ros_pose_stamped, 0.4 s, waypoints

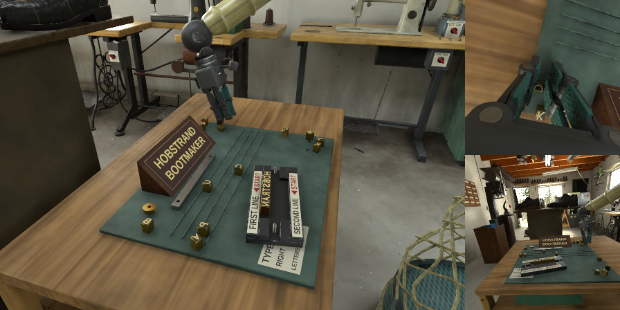R 834 -140 53, -34 3 -94, 11 99 0, 17. Base. Camera 585 729 432, 22 -84 -50, -97 -25 0
pose: {position: {x: 0.8338, y: -0.1405, z: 0.0528}, orientation: {x: -0.052, y: -0.983, z: -0.008, w: 0.174}}
gripper: {position: 0.0171}
base: {forward: 0.0000, left: 0.0000, turn_left: 0.000}

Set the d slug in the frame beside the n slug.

pose: {position: {x: 0.8189, y: -0.1084, z: 0.0878}, orientation: {x: -0.100, y: -0.980, z: -0.017, w: 0.173}}
gripper: {position: 0.0122}
base: {forward: 0.0001, left: 0.0000, turn_left: 0.001}
